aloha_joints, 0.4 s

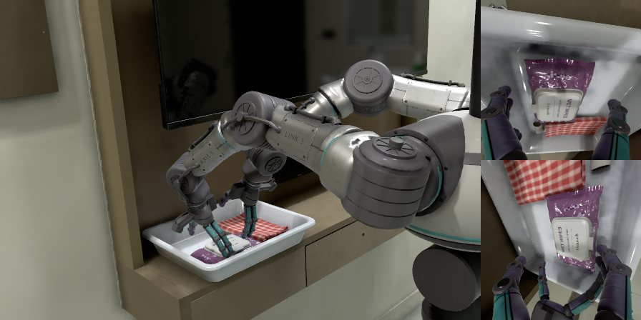R joints 111 -17 41 65 -76 -39 -97, 445 67 824, 50 9 -86, -87 6 -50, 79, tips 0 -46 96, 8 45 97, -8 45 97. L joints 106 -11 -18 56 46 -53 158, 461 124 783, 9 -27 -96, 100 3 9, 83, tips 0 58 91, 8 -57 91, -8 -57 91. Torso joints 236. Camera -283 660 1206, 73 -62 -27, -66 -75 -6
[1.850, -0.185, -0.306, 0.971, 0.795, -0.928, 2.762, 1.00, 0.000, 0.058, 0.091, 0.008, -0.057, 0.091, -0.008, -0.057, 0.091, 1.935, -0.289, 0.711, 1.143, -1.322, -0.685, -1.696, 0.95, 0.000, -0.046, 0.096, 0.008, 0.045, 0.097, -0.008, 0.045, 0.097, 0.236]

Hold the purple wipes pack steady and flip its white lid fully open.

[1.763, -0.164, -0.305, 0.907, 0.795, -0.898, 2.755, 1.00, 0.000, 0.058, 0.091, 0.008, -0.058, 0.092, -0.008, -0.058, 0.092, 1.935, -0.289, 0.711, 1.143, -1.322, -0.686, -1.696, 0.95, 0.000, -0.046, 0.096, 0.008, 0.045, 0.097, -0.008, 0.045, 0.097, 0.236]
